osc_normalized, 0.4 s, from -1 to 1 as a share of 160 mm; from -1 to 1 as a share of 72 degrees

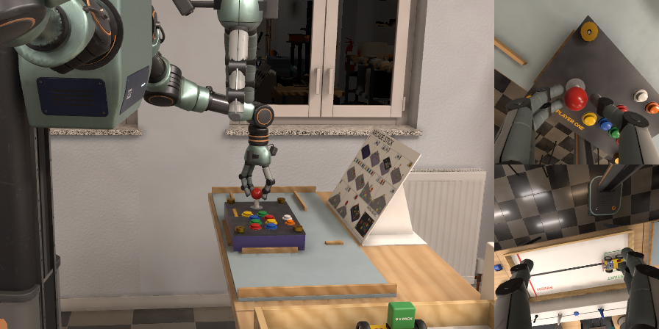R 330 -398 534, 0 0 -100, 0 100 0, 126, tips 0 -75 146, 12 74 147, -12 74 147. L 357 671 110, 1 0 -100, 73 -68 1, 39, tips 0 28 146, 12 -28 147, -12 -27 147. Base. Camera 357 -1232 649, -2 97 -23, 100 2 2

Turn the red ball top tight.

[0.000, 0.000, 0.000, 0.000, 0.000, 0.000, -1.00, 0.000, 0.000, 0.000, 0.000, 0.000, 0.000, 0.000, 0.000, 0.000, 0.001, 0.013, 0.004, -0.001, 0.003, 0.671, 0.39, 0.000, 0.000, 0.000, 0.000, 0.000, 0.000, 0.000, 0.000, 0.000, 0.000, 0.000, 0.000]
